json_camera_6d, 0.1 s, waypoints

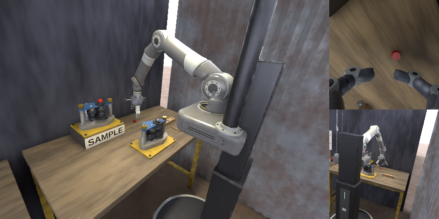R -226 48 1202, -9 93 36, -26 -37 89, 34, tips 0 -30 158, 30 123 158, 0 28 160, -30 125 157. Base. Camera 589, 9 -92 -37
{"arm": {"position": [-0.226, 0.048, 1.202], "rotation": [-0.961, 0.019, -0.277, -0.264, -0.372, 0.890], "gripper": 0.034, "thumb": [0.000, -0.030, 0.158], "index": [0.030, 0.123, 0.158], "middle": [0.000, 0.028, 0.160], "ring": [-0.030, 0.125, 0.157]}, "base": [0.000, 0.000, 0.000]}

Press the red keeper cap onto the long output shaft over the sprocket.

{"arm": {"position": [-0.246, 0.063, 1.233], "rotation": [-0.974, -0.002, -0.226, -0.208, -0.384, 0.900], "gripper": 0.035, "thumb": [0.000, -0.030, 0.158], "index": [0.030, 0.125, 0.157], "middle": [0.000, 0.027, 0.160], "ring": [-0.030, 0.124, 0.157]}, "base": [0.000, 0.000, 0.000]}
